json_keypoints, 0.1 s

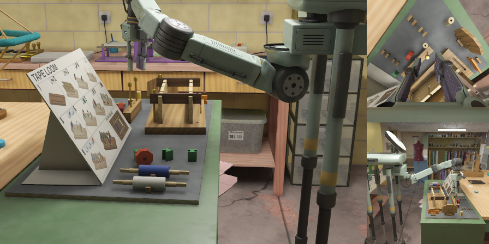R 723 -229 1041, 7 -8 -99, -71 -71 1, 32. Base. Camera 400 1306 1306, 9 -95 -29, -100 -10 0
{"arm": {"points": [715.5, -219.4, 1160.5, 741.9, -210.4, 1040.9, 704.9, -247.6, 1041.5]}, "base": [0.0, 0.0, 0.000]}

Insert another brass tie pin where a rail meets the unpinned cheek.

{"arm": {"points": [716.2, -219.3, 1149.8, 744.4, -209.3, 1030.3, 705.4, -248.5, 1030.6]}, "base": [0.1, -0.1, 0.000]}
